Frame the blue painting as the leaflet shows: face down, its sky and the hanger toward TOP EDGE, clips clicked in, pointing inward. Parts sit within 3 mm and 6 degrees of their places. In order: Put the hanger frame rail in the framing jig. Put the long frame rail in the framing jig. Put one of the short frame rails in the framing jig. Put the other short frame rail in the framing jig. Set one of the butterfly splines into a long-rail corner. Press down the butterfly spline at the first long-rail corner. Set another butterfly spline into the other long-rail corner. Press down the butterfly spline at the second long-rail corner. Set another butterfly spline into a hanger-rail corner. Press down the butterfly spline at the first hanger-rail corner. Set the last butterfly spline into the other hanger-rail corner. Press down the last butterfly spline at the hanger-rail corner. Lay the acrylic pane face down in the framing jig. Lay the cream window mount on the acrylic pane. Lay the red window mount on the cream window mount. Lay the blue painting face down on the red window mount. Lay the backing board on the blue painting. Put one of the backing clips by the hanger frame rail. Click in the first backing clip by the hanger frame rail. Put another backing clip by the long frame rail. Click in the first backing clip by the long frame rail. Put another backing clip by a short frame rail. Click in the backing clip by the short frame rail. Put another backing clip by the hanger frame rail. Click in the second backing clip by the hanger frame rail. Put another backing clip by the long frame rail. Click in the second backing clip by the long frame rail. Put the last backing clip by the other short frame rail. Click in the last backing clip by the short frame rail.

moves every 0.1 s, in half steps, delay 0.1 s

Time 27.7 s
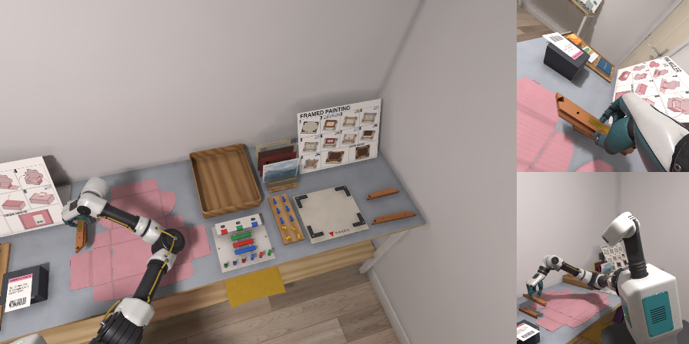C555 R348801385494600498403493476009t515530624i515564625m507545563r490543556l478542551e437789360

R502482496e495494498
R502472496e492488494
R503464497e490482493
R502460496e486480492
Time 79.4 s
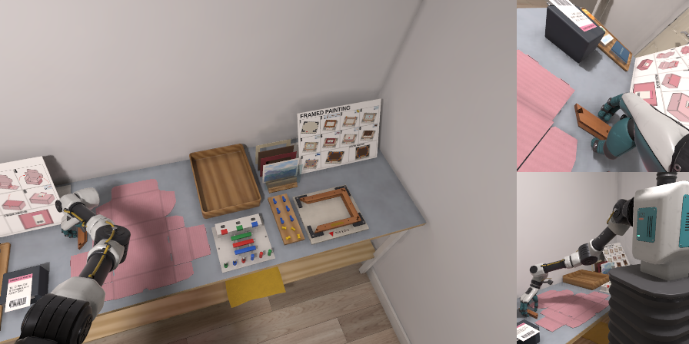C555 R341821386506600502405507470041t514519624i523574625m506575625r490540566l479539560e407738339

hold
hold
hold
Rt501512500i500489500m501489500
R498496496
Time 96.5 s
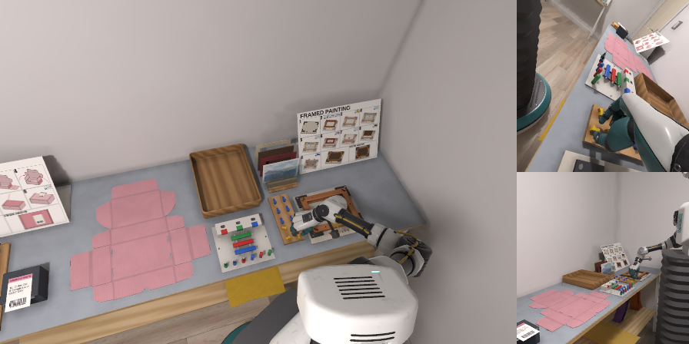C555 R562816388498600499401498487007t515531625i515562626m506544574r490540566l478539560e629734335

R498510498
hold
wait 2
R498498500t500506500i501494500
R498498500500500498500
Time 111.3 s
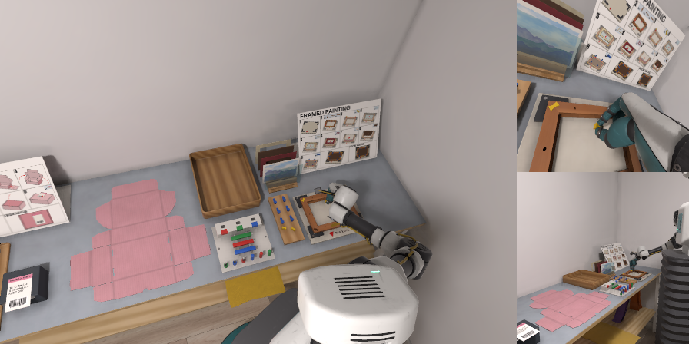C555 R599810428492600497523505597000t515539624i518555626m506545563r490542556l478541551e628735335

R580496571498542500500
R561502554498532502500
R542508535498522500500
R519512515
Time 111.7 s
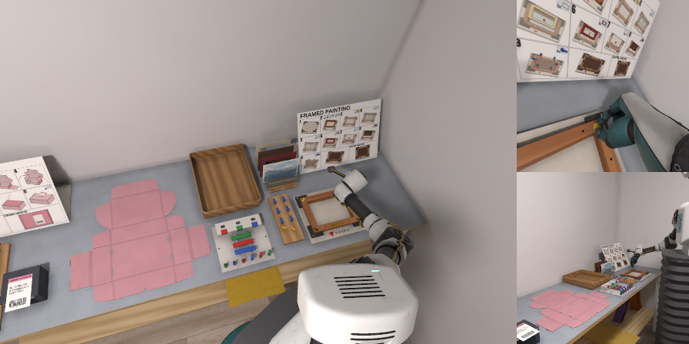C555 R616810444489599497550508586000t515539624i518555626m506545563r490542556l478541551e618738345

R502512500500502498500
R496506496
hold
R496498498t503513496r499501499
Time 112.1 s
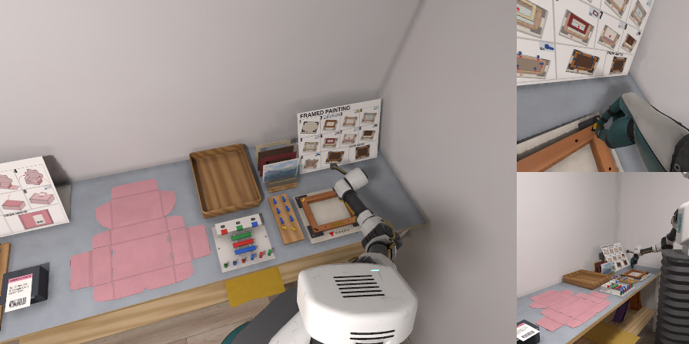C555 R618813446490599497555508583000t515539624i518555626m506545563r490542556l478541551e612739348

hold
hold
hold
hold
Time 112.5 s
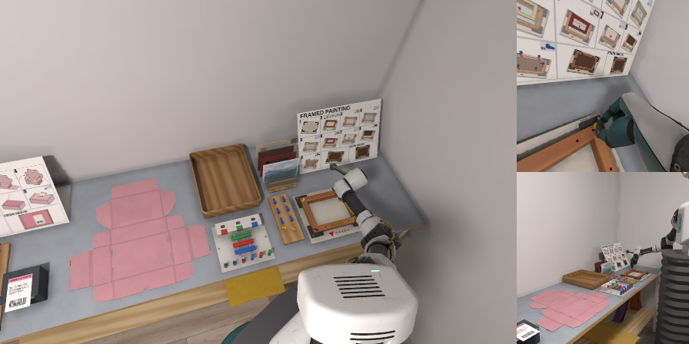C555 R618813446490599497554508584000t515539624i518555626m506545563r489543556l478542551e612740348

hold
R500494494
Rt504513495
hold
hold
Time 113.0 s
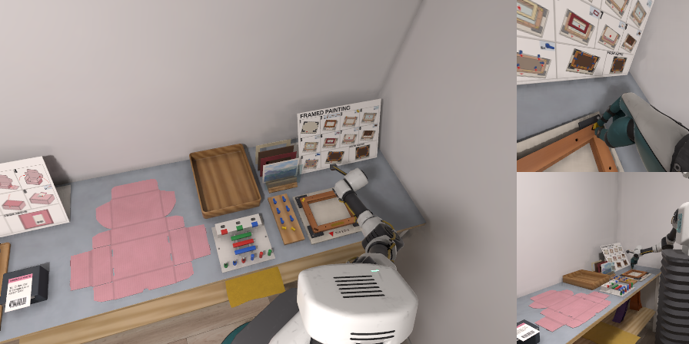C555 R618813446490599497554508584000t515539624i518555626m506545563r489543556l478542551e613740347

R498500494500502500500
R499506492500506500500
R498506494
R498502496
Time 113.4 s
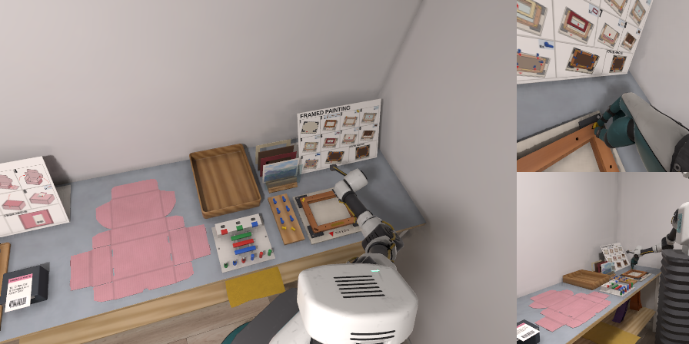C555 R618814445490599497556508582000t517539624i518555626m506545563r489543556l478542551e612740347

R502498496
hold
R500498498497498492500
R496498500493496484500
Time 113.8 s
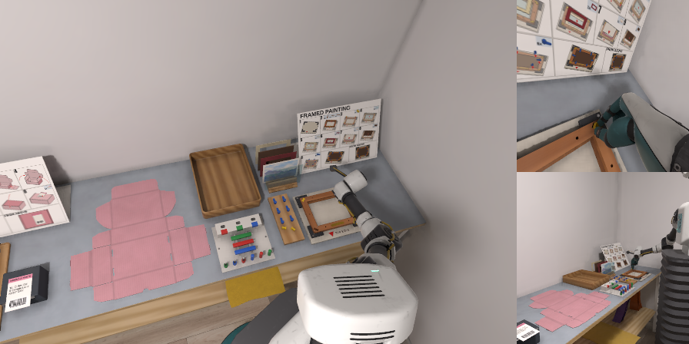C555 R619815445490599497556508582000t517539624i518555626m506545563r489543556l478542551e612740347

R496498502495498488500
R498498502503500492500
R496496496517500489500
R493496490525500488500
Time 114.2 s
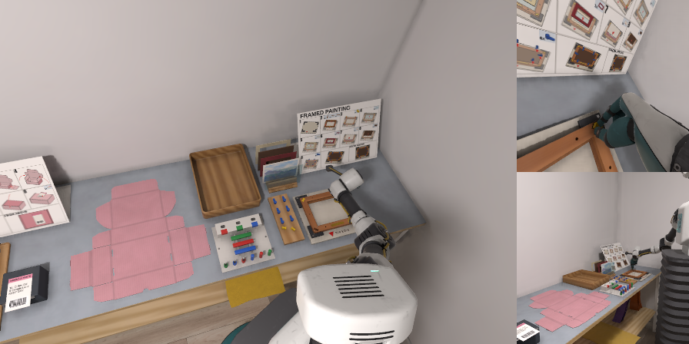C555 R619815445498600494556506583000t517539624i518555626m506545563r489543556l478542551e607742348

R495498488519500491500
R495498492
hold
R498498500
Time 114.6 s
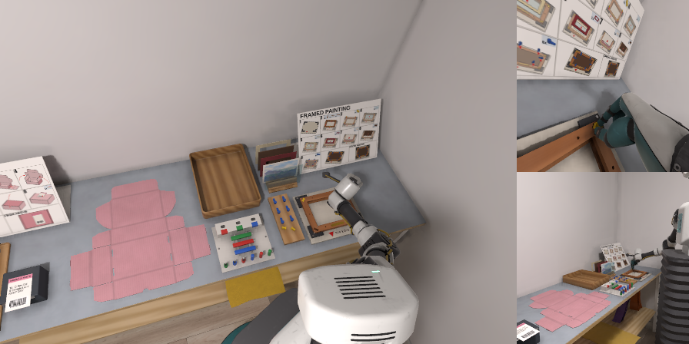C555 R618815444505600508556491583000t517539624i518555626m506545563r489543556l478542551e611745343

hold
hold
hold
Rt501507498i500492497
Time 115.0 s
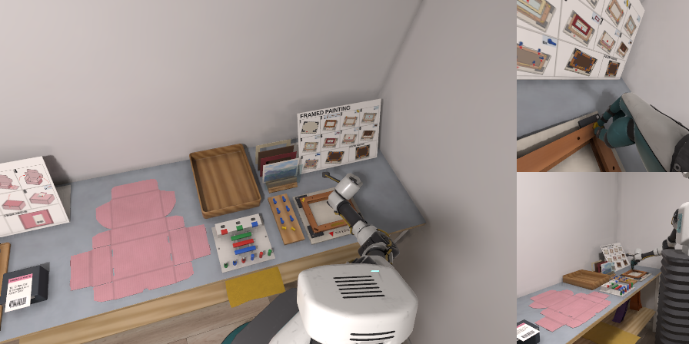C555 R618815445505600508556491583000t517539624i518555626m506545563r489543556l478542551e610745343

R500496498t499500500i500499500
Rt500498500i500502500
R498494498t500496500i500504500
Rt500493500i500506499m500500502r500499502l500499501
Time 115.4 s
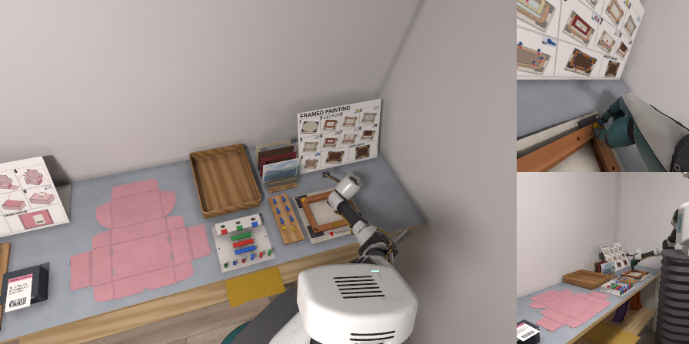C555 R618815445505600508556491583000t516538624i517556626m506545563r489543556l478542551e610745343

R498492498t499493500i498506499m500497504r501497503l501497503
R498484498t499496500i499504500m500499505r500498506l501498505
R498478498498500502500i499501500m500497505r500499504
R495480492485500511500m500500506r500500503
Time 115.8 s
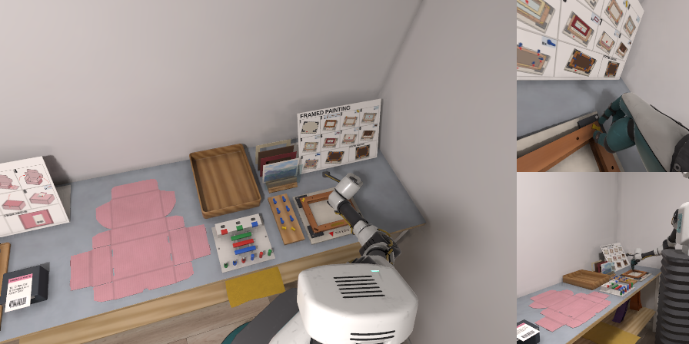C555 R618814445505600507556491583007t516531624i516563625m506543566r490540559l479539554e612744343

R489488485473500518500m500500505r500500502l500500502
R489500487477500515500r500500502
R492512493m500500502r500500502l500500502
R498514496m500500502r500500502
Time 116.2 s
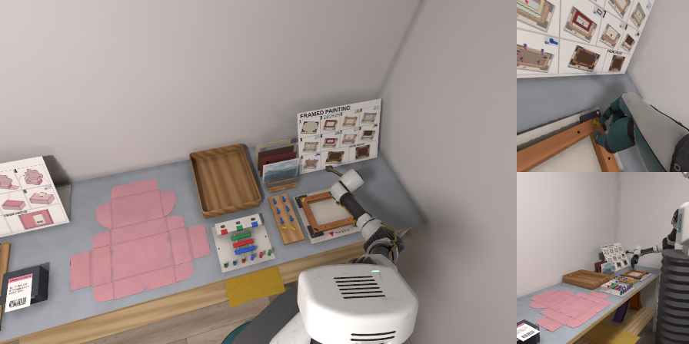C555 R617812442496600495556506583007t515531624i516563625m506543572r490540562l479539557e613740346

R498508498m500501502r500500502l501500502
R498504498r500500502
Ri499500500
hold
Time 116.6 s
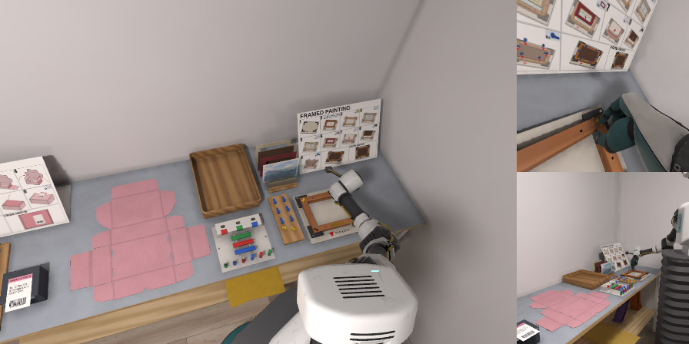C555 R616815442495600493556508583007t515531624i516562625m507544574r490540565l479539559e611742346

Ri499501501
hold
hold
R498496496
R498486496i499502500
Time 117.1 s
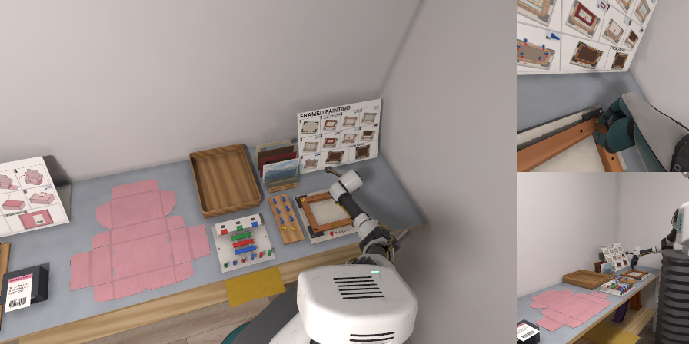C555 R616815442495600493556508583007t515531624i515561626m507544574r490540566l479539559e611742346

R498474496
R493468492
R458474467502500498500i500500499
R420484439502502498500i500499500
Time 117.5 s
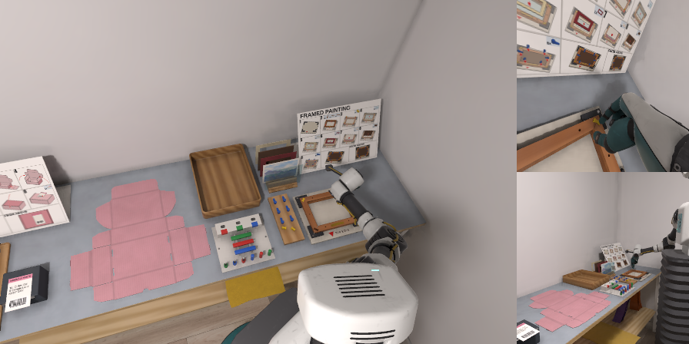C555 R616811442495600493556508583007t515531624i515563626m507544575r490540566l479539559e615739345

R403490424504502498500
R399494421504502498500
R397498421502502496500
R395500421502502496500
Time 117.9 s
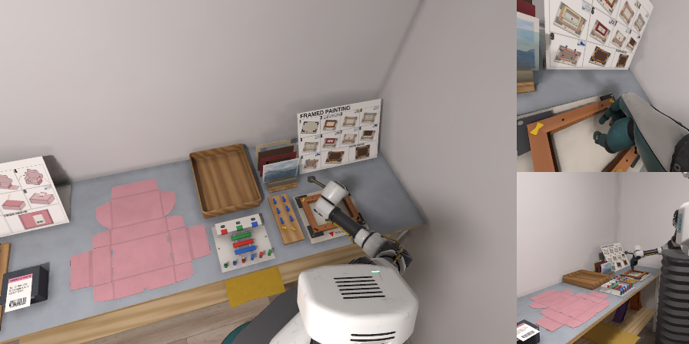C555 R597809427497600496557505582007t515531624i515562626m507544575r490541566l479539559e619744335

R395500421504502498500i500501500
R397500423504502498500
R397500421
R401498425502500496500
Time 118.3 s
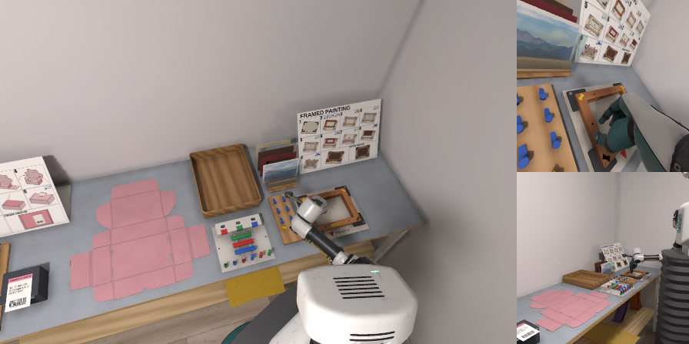C555 R573809408499600500559500581007t515531624i515562626m507544575r490541566l479539559e606758322

R422502441
R446506460502502498500
R471510478
R490510493
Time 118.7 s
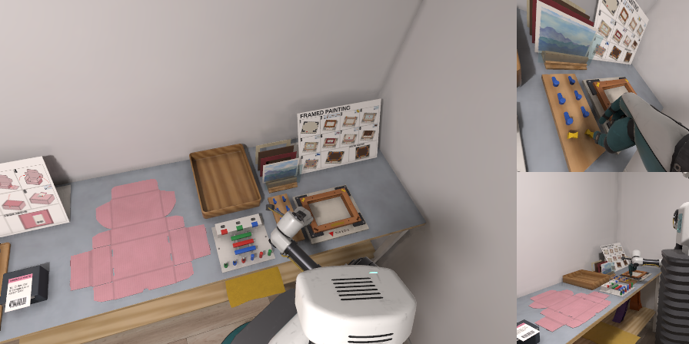C555 R558810396501600502559498580007t515531624i515562626m507544575r490540566l479539559e588766309

R498508500
hold
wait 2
R498498498
hold
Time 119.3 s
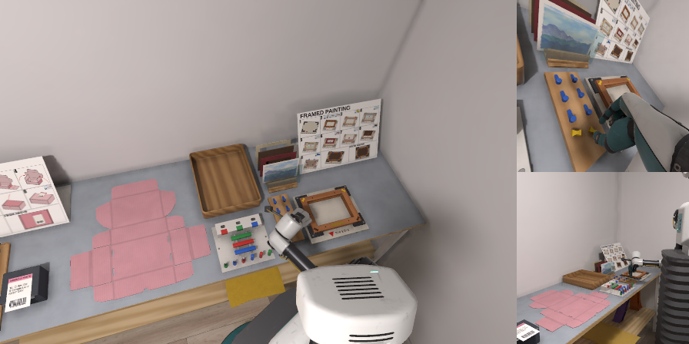C555 R558812396501600501559498581007t515531624i515562626m507544575r490541566l479539559e586767308

R498500500
hold
hold
hold
R500512498
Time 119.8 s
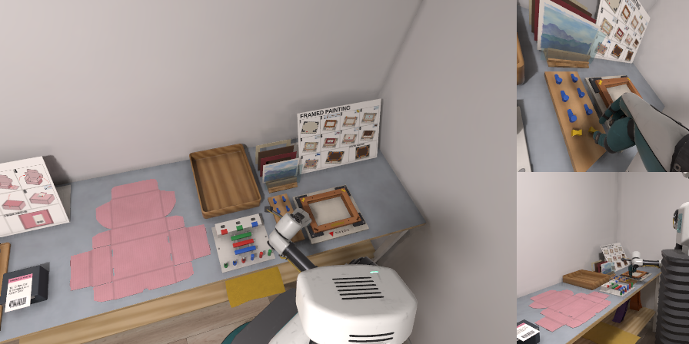C555 R557812396501600501559498581007t515531624i515562626m507544575r490540566l479539559e586767308

R502524496
R502526496
R500520498
R500510500
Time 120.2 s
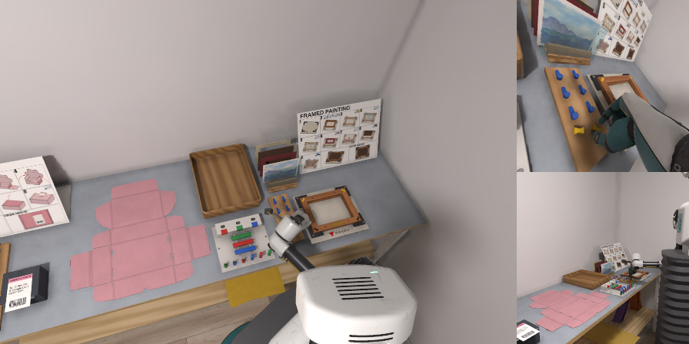C555 R558816396501600501559498581007t515531624i515562626m507544575r490541566l479539559e586767307

R498502500
hold
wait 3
R500496500
hold
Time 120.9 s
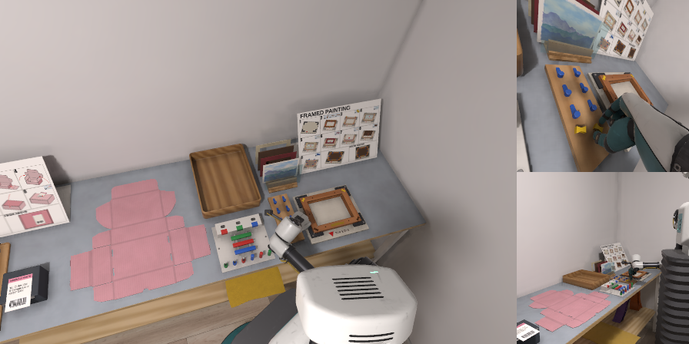C555 R558818396501600501559498581007t515531624i515562626m507544575r490541566l479539559e586767307

R498496500
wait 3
R498500498t500505500i501495500
R498500498500500502500
Ri501494500
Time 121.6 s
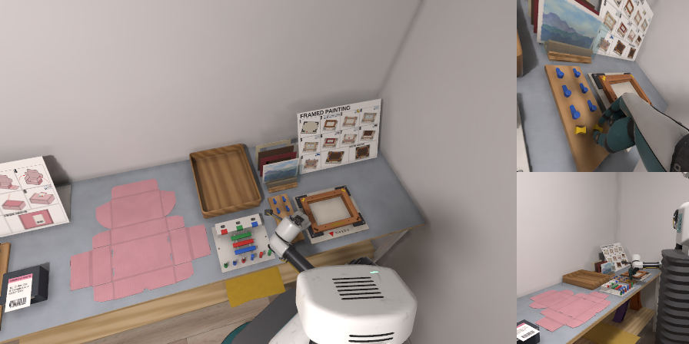C555 R558818396501600501559498581006t515532624i516562626m507544575r490541566l479539559e586767307

Rt499504500i500494500
R498498500t499504500i500495500
Rt500504500i501494500
Rt501503499i501495498
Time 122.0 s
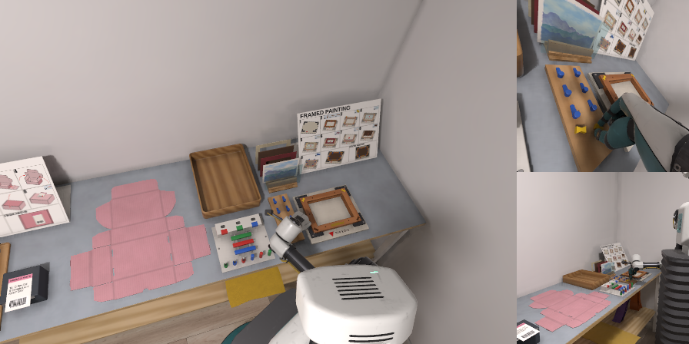C555 R558818396500600501559499581000t515536625i516556626m506544575r490541566l479539559e586767307

Rt502509497i502490496m500500497r500500498l500500498
R498492498t502514494i502486493r500500497
R504480500500502500500i502487494m500500497l501500497
R528464506502518500500t501515495i502486495m500500497r500500497
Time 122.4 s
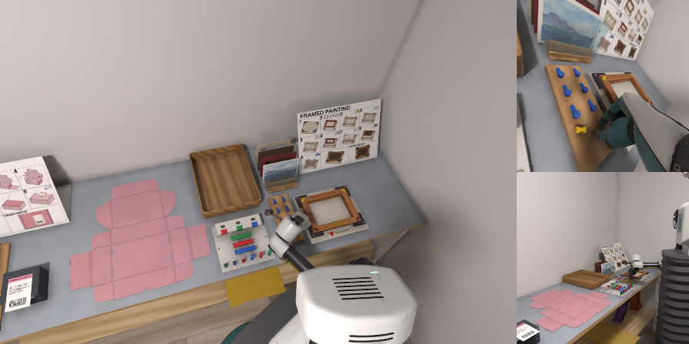C555 R558818396500600501559499581000t515537624i517554625m507544572r490541564l479539558e586767307

R557454510502536502500m500500497r500500497l501501497
R583466515502550504500m500500497
R599486518502560504500i503485494m500500497r500500497l500500498
R607494519502566504500m500500497l500500498
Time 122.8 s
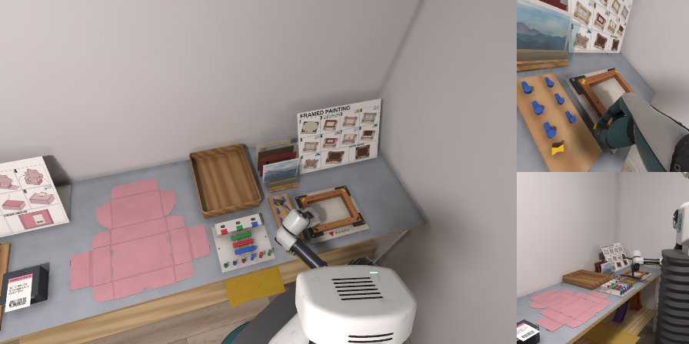C555 R569811398499600503577499564000t515538624i516554626m507544569r490540561l479540555e595764313

R607494519502568504500
R605494519502566504500t503514495m500500497r500501497l500501498
R605494519502566504500
R607494519502566504500
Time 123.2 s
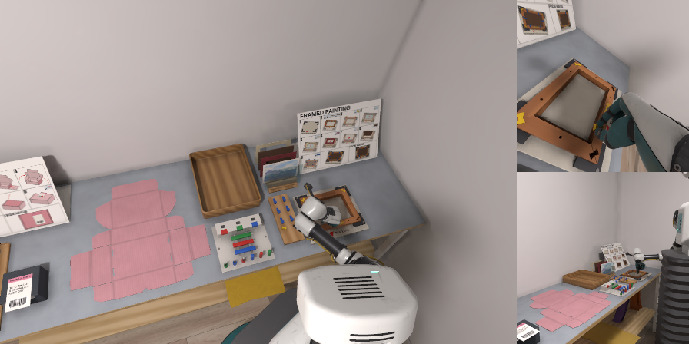C555 R593810403497600505598502520000t514538624i518554626m507544566r490540558l479540553e610755325

R607494519502566504500m500501498r500501499l500501499
R605494519502566504500
R599494518502564504500
R577500515502550504500r499501499
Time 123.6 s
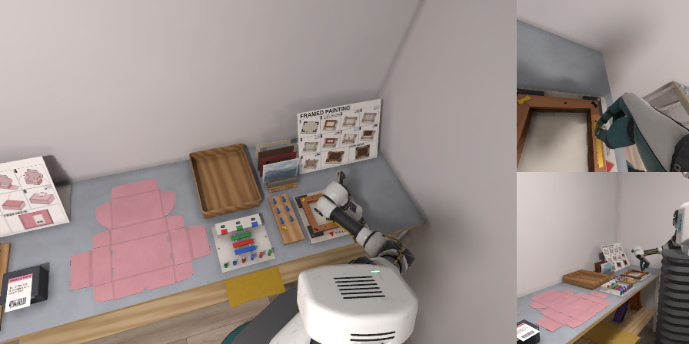C555 R616810407497600509595506471000t515538624i518554626m507545563r490542556l478541551e621741337

R550508507502534502500
R524510502500516500500
R506508498500504500500
R498506498
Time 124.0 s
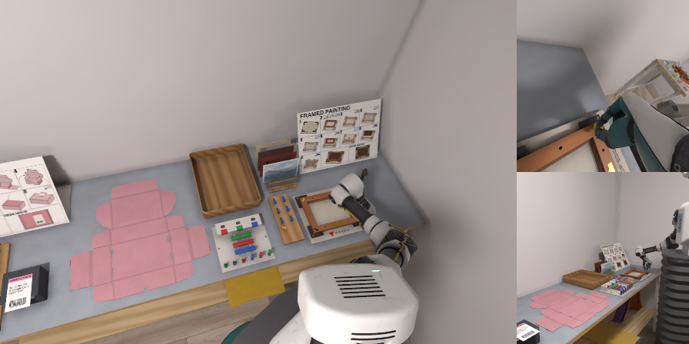C555 R629812410497599511584508446000t515538624i518554626m507545563r490542556l478541551e621737342

hold
hold
Rt504514495r500501500
hold
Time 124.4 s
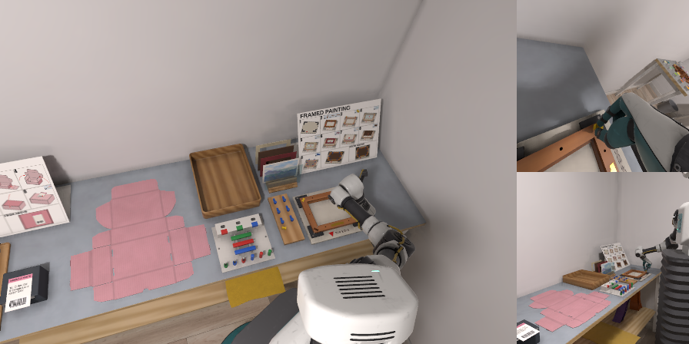C555 R629813410497599511584508446000t515538624i518554626m507545563r490542556l478541551e620738342

hold
hold
hold
hold
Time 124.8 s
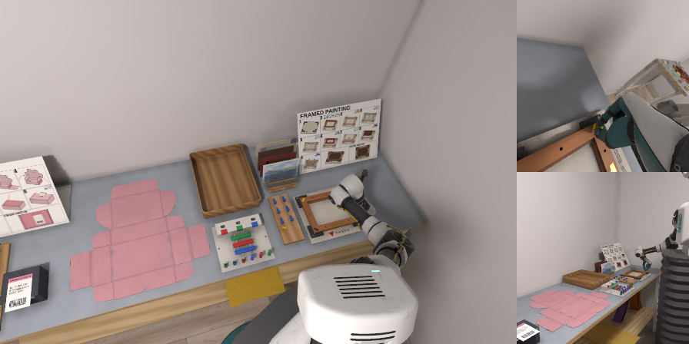C555 R629813410497599511584508446000t516538624i518554626m507545563r490543556l478541551e620738342

R498496496
hold
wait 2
R498500498
R498504496502502500500
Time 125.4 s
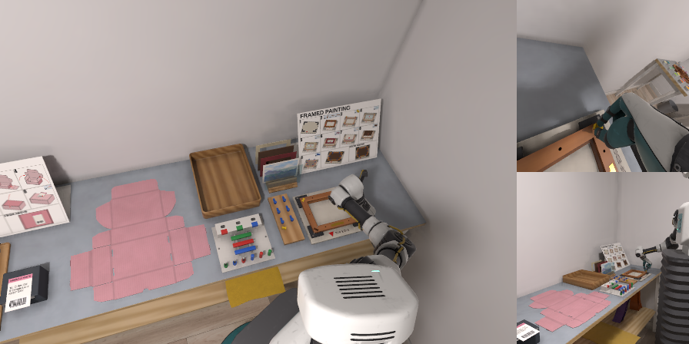C555 R629813410497599510584508446000t516538624i518554626m507545563r490543556l478541551e620738342

R496506494
R496504496
R496500496
R496498494498500502500
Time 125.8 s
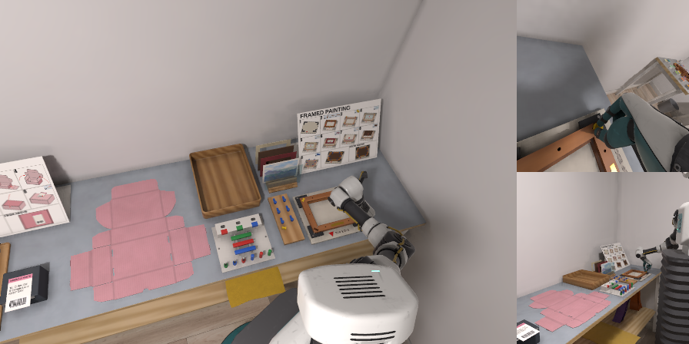C555 R629815409497599511583508445000t516538624i518554626m507545563r490543556l478541551e620739341

R498498498492498505500
R502498502486498507500
R504498500488498503500
R504498498492498497500
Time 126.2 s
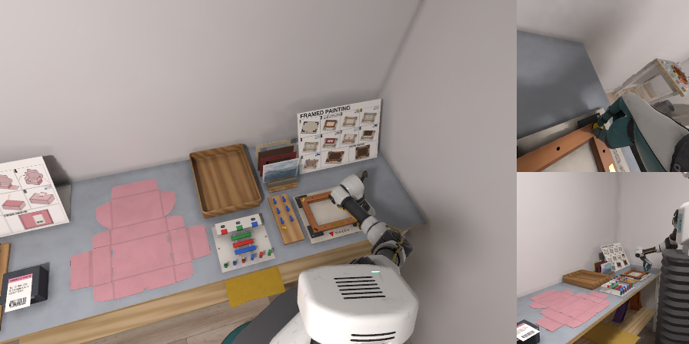C555 R629815409494600506583508445000t516538624i518554626m507545563r490543556l478541551e618739343

R500498502491500483500
R492498503488500475500
R488498501491500481500t504515495i501487495
R490498499497500492500
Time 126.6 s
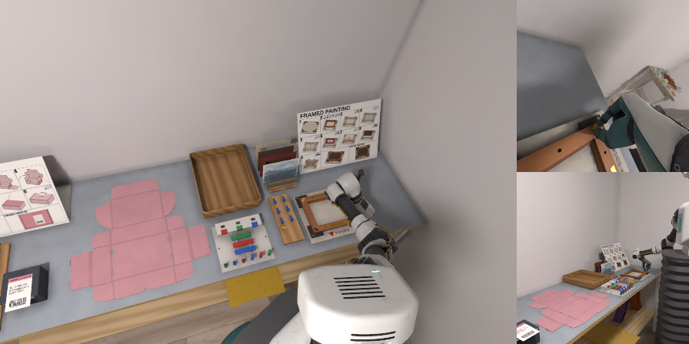C555 R629815409503600498584496446000t516538624i518553626m507545563r490543556l478541551e607744346

R496498496
R500498496
hold
hold
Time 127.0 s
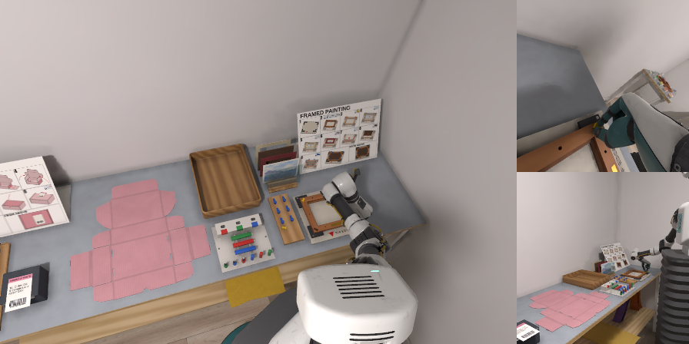C555 R629815410506600496584493446000t517539624i517555626m507545563r490543556l478541551e604745347

Rt501510497i501488496
Rt500503499i500496499
R498496496t500499500i500501500
R498496496t501497500i501503500
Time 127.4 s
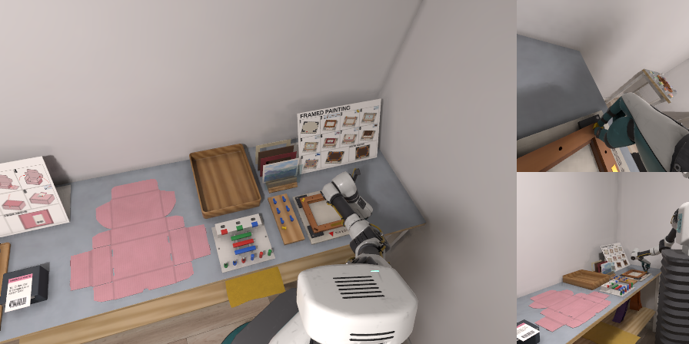C555 R629815410506600496584493446000t516538624i516555626m507545563r490543556l478541551e604745347

Rt501495500i500505500
R498492498t500492500i499508499m500498503r500498503l500500503
R498484498t499491500i499506499m500499503r500499503l500499503
R498478500502500502500t498496500i499503499m500499508r500498507l501498506
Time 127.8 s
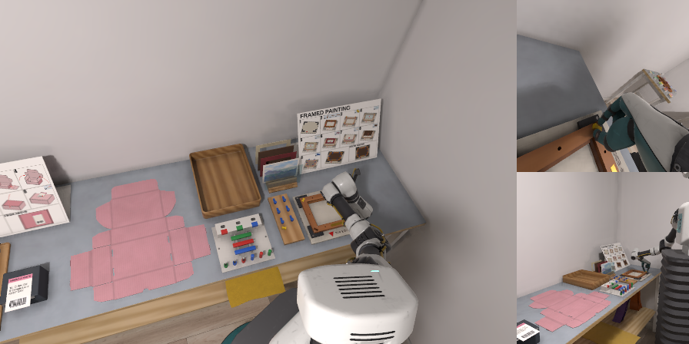C555 R628815409506600496584493446003t517534624i516560626m507545563r490543557l478541552e605745347

R492480505511500515500t498500500m500500505r500500504
R483488509516500527500t499502500r500499503l500500503
R486500507513500521500i500499500m500500502r500500502l500500502
R494510502m500500502r500500502l500500502
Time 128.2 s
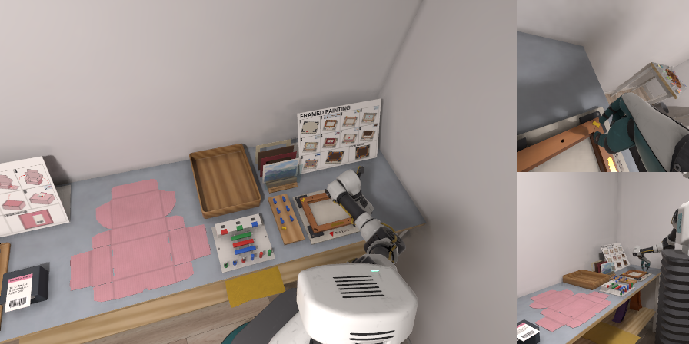C555 R626812411494600504584507446008t515531624i516563625m507544570r490541563l478540557e614740345

R496514500r500500502l501499502
R496510500m500500502r500500502
R498504498m499500502
Rm499500502r500499501
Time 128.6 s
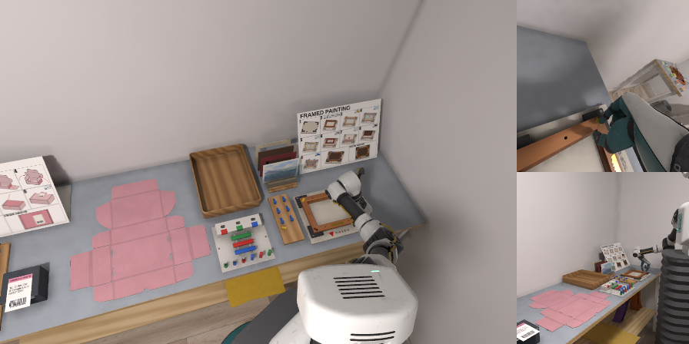C555 R626815412493600505584508446007t515531624i516562625m507543572r490541565l479539559e613741345

R498504498m500500502
Ri499501501
hold
Ri499502501
hold
